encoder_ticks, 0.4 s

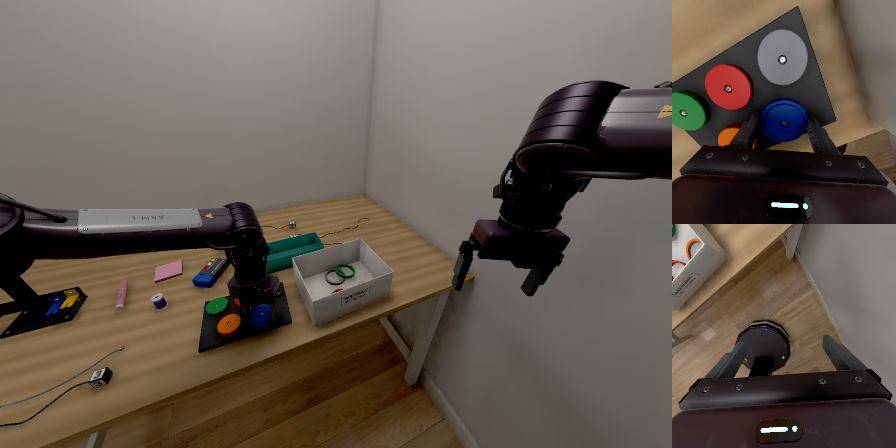R joints -24 146 40 104 -75 48 142, 459 -238 234, 0 0 -100, 0 -100 0, 110. L joints 120 41 -129 99 -68 19 140, 503 245 30, 0 0 -100, -7 -100 0, 66. Torso joints 580. Base. Camera 145 10 534, 85 9 -52, 11 -99 0
1773,3713,2503,3227,1189,2590,3666,110,3409,2519,577,3175,1273,2259,3637,66,580,0,0,2048

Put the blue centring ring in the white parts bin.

1773,3712,2503,3227,1189,2590,3666,110,3440,2522,592,3176,1237,2284,3630,55,580,0,0,2048
